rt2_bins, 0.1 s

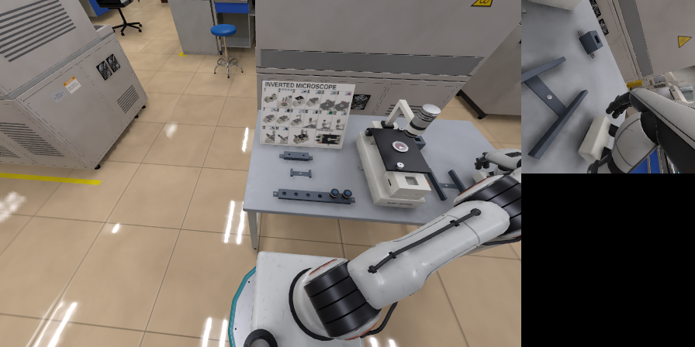R 550 -757 785, -3 -50 -87, 100 -5 0, 116, tips 21 -2 177, 33 135 178, 9 135 178, -14 57 94, -30 55 85. Base. Camera 15 160 1435, 59 5 -80, 9 -100 0

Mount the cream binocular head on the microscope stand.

0 128 126 123 128 128 128 38 128 128 128 128 128 128 128 128 128 128 128 128 128 128 128 128 128 128
